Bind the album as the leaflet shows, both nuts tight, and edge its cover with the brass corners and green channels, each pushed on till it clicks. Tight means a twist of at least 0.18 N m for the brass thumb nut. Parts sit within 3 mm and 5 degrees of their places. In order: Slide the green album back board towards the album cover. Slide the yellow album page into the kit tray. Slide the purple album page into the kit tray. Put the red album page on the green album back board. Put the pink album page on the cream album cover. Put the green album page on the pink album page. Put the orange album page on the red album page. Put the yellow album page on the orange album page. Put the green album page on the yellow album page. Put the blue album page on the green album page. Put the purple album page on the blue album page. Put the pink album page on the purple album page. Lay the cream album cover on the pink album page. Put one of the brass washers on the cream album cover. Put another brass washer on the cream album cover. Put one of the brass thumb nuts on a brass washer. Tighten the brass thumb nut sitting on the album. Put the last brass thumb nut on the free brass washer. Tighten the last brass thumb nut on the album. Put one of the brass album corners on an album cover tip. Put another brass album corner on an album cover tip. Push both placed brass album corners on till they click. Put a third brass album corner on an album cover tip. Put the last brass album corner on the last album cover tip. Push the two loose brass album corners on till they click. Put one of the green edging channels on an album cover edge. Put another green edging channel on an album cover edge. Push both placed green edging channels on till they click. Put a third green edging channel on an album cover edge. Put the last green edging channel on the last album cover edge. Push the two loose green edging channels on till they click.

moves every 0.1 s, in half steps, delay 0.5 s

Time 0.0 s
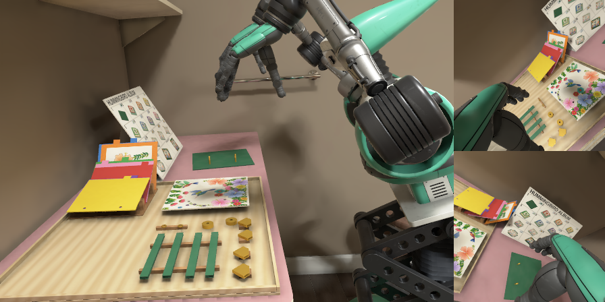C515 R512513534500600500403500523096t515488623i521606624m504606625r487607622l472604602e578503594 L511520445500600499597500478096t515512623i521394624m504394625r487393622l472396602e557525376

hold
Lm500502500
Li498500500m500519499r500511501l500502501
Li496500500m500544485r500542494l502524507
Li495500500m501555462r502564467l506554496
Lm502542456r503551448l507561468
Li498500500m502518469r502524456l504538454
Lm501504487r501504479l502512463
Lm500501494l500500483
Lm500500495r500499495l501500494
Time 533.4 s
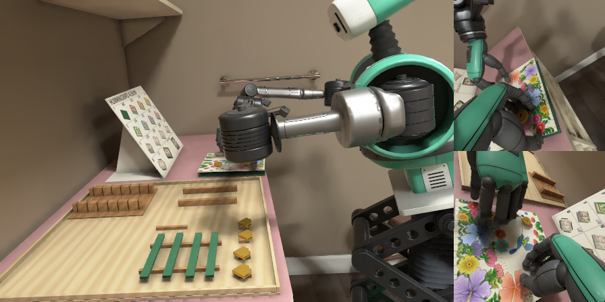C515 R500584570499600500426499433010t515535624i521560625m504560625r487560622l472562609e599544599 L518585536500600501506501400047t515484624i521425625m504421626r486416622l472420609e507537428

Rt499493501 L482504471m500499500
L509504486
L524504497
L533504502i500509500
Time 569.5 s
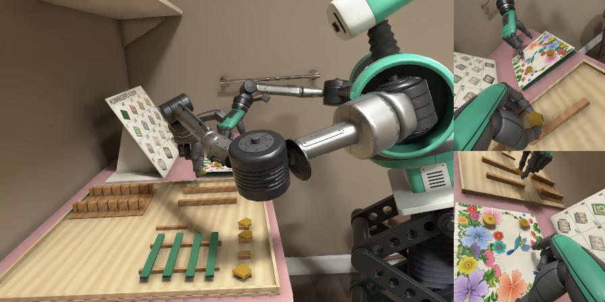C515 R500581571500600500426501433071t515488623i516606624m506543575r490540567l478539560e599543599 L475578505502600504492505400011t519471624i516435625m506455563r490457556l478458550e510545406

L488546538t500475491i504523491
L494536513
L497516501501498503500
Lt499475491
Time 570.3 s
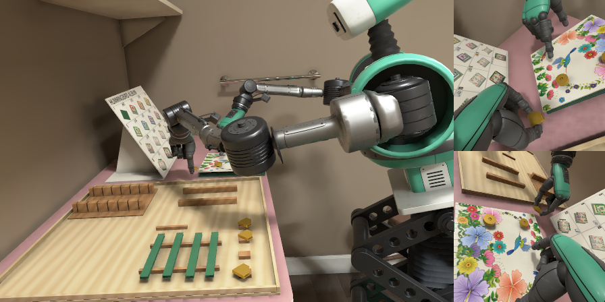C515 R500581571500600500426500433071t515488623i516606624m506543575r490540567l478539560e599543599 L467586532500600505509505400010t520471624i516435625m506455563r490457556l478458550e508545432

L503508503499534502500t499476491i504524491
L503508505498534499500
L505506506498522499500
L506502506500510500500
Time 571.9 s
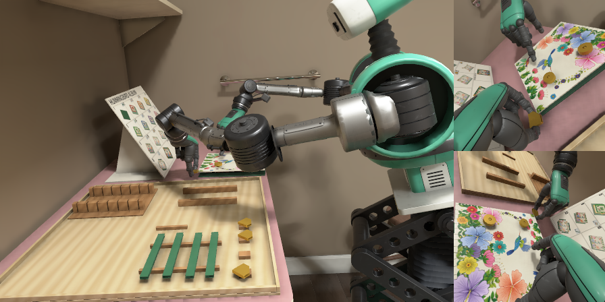C515 R500581571500600500426500433071t515488623i516606624m506543575r490540567l478539560e599543599 L469588534501600504481504402010t515471624i518435625m506455563r490457556l478458550e510545441

L507500504
hold
hold
hold
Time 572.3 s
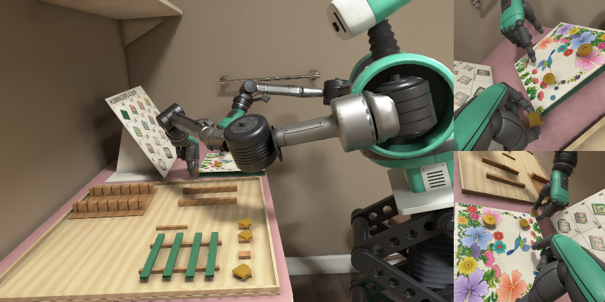C515 R500581571500600500426500433071t515488623i516606624m506543575r490540567l478539560e599543599 L470588534501600504481504402010t517471624i518435625m506455563r490457556l478458550e510545441

Lt501487496i500512496
Lt499500500i500501500
Lt500501500i500499500
Lt500501500i501498500
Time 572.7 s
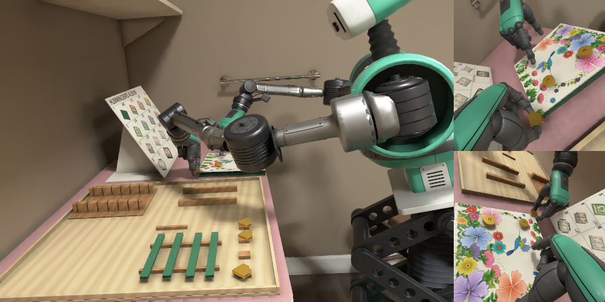C515 R500581571500600500426500433071t515488623i516606624m506543575r490540567l478539560e599543599 L471588535501600504481504402011t518471624i518435625m506455563r490457556l478458550e510545441

Lt501501500i501497500
Lt500502499i501497500
Lt499505500i499493501m500501504r500502504l500501503
Lt498504500i498492501m500502507r500501504
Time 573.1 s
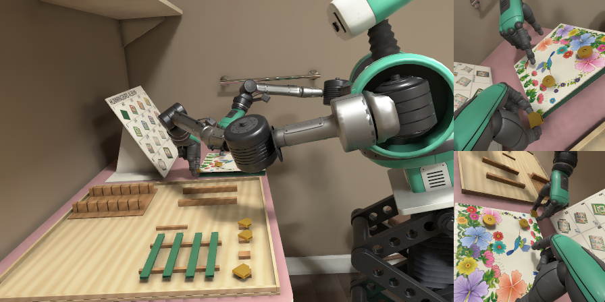C515 R500581571500600500426500433071t515488623i516606624m506543575r490540567l478539560e599543599 L471588535501600504481504402013t517474624i517435625m506455563r490457556l478458550e510545441

Li498491500m500502507r500502507l501502506
Lt499500500i498494500m500500506r500500504l500501503
Lt499500500i498496500m500499505r500500504
Li498498500r500500502l500500502
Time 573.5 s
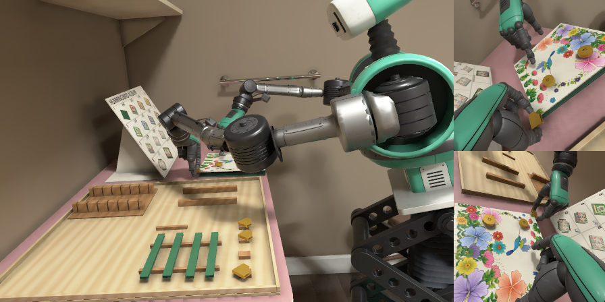C515 R500581571500600500426500433071t515488623i516606624m506543575r490540567l478539560e599543599 L471588535501600504481504402016t517475624i518433625m506455563r490457556l478458550e510545441

Li499501500r500500502
Li501504500
Li501505500r500501501l501500502
L501488496r500501501
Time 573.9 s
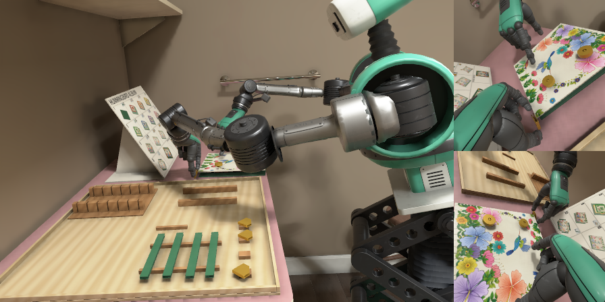C515 R500581571500600500426500433071t515488623i516606624m506543575r490540567l478539560e599543599 L471588535501600504481504402022t516478624i515424625m506457571r490459562l478460556e510545441

L504468493
L514462481r500500501l500501501
L528478463e489500440
L528500458
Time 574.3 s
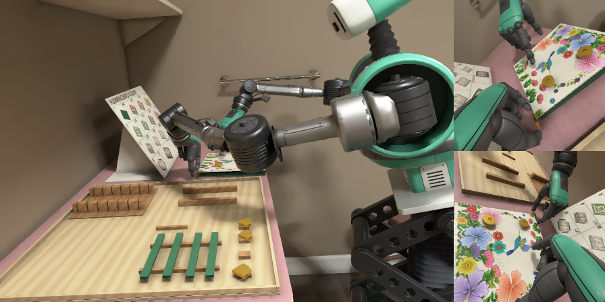C515 R500581571500600500426500433071t515488623i516606624m506543575r490540567l478539560e599543599 L471588535501600504481504402022t515479624i515426626m507457574r490459565l478460558e510545441

L513516471
L499520489
L490512499
L487502502
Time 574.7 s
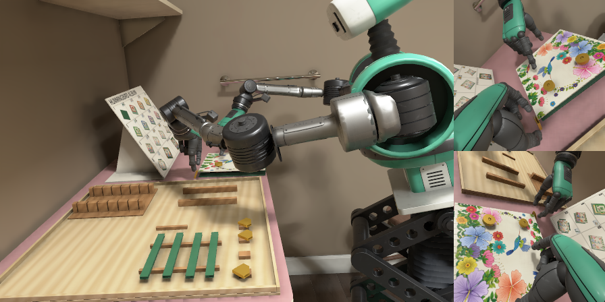C515 R501581571500600500426500433071t515488623i516606624m506543575r490540567l478539560e599543599 L474583531500600504481504402021t515479624i515428626m507457574r490460566l479461560e509544434

L485498502
L483498501
L483498501
L485500502
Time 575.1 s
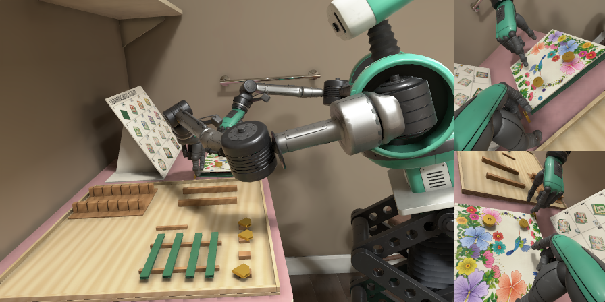C515 R500581571500600500426500433071t515488623i516606624m506543575r490540567l478539560e599543599 L474586527501600504481504402021t515479624i515428626m507457574r490460566l478461560e508546430

L485500502
L486486504
L489466507
L492462504
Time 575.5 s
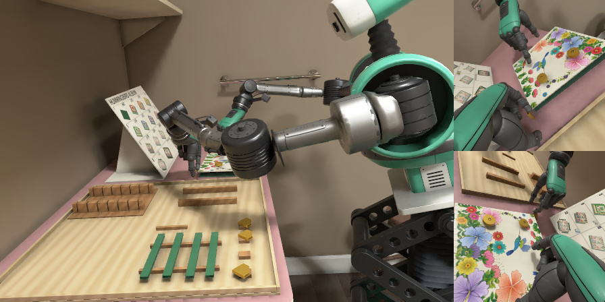C515 R500581571500600500426500433071t515488623i516606624m506543575r490540567l478539560e599543599 L471586527501600504481504402021t515479624i515428626m507457574r490460566l478461560e509545432

L497480501
hold
hold
L500510519500488500500t500501500i500499500
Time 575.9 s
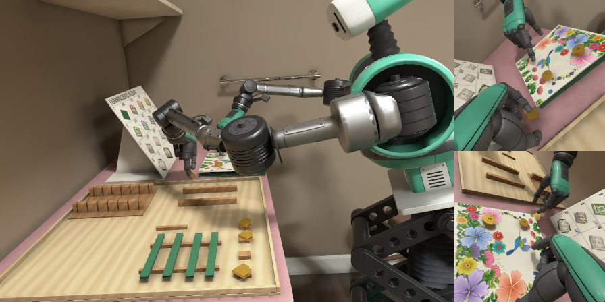C515 R500581571500600500426500433071t515488623i516606624m506543575r490540567l478539560e599543599 L468583528501600504481504402021t515479624i515428626m507457574r490460566l478461560e509543436

L500522534500476500500
L500530534500476500500
L499530523500484500500
L501530511500492500500
